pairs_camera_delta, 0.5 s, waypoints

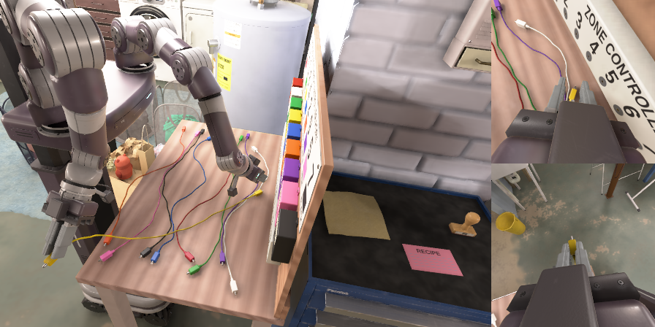R -414 189 632, -31 95 -8, -93 -29 23, 13. L 48 42 1034, 42 25 87, 73 48 -49, 30. Base. Camera 769, 8 -77 -63

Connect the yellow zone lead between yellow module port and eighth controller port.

R: position x=+0 y=+0 z=+0 grip=-13 | L: position x=-10 y=+60 z=+29 rotation rx=-1.0 ry=+8.4 rz=+6.5 | base forward=+0 left=+0 turn_left=+0.0
